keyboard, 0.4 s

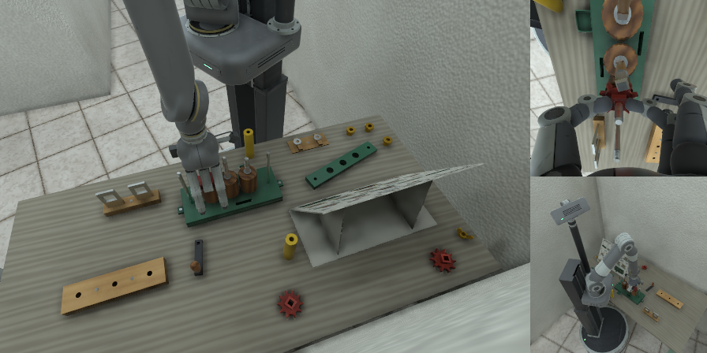R -168 639 430, -2 100 0, 29 1 -96, 19, tips 0 -22 158, 30 94 177, 0 20 160, -30 94 176. Base. Camera 781, 0 83 56, 100 0 0

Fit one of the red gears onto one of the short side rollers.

> r38 s1 z10 thumb 0 -8 1 index 0 7 -4 middle 0 10 2 ring 0 6 -3
